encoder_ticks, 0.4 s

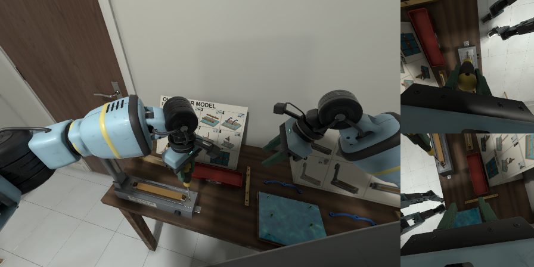R joints 42 59 -18 125 -95 92 -15, 390 -275 270, 22 41 -89, 89 -46 0, 50. L joints 94 10 -86 94 -95 93 -54, 402 -26 229, -1 -1 -100, -67 74 0, 33. Torso joints 509. Base. Head -10 41. Camera 107 -15 642, 74 -14 -66, -18 -98 0
2522,2723,1841,3469,965,3089,1873,50,3117,2158,1071,3119,972,3106,1436,33,509,0,0,2048,1930,2514

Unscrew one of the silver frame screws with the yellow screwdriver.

2523,2723,1841,3469,965,3090,1873,50,3100,2161,1086,3127,956,3119,2036,0,509,0,0,2048,1929,2514
